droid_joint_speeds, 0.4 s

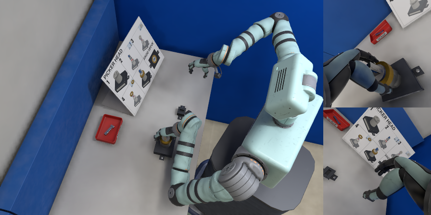R joints 60 75 -62 135 70 -83 96, 416 -197 227, 0 0 -100, 99 17 0, 54, tips 13 6 104, 18 72 105, 4 72 106. L joints 29 23 -51 117 61 -154 153, 387 112 95, 0 0 -100, -82 -57 0, 64, tips 12 -1 105, 18 -77 106, 3 -78 106. Torso joints 305. Base. Camera 117 615 1397, 25 -42 -87, -83 -56 3

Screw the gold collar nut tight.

[0.00, -0.01, 0.00, 0.00, -0.01, 0.00, 0.00, 0.33, 0.000, 0.000, 0.000, 0.000, 0.000, 0.000, 0.000, 0.000, 0.000, -0.06, -0.05, 0.05, -0.01, -0.12, 0.05, -0.13, 0.34, 0.002, -0.011, 0.000, 0.000, 0.008, 0.000, 0.000, 0.008, -0.001, 0.002, 0.000, 0.000, 0.000]
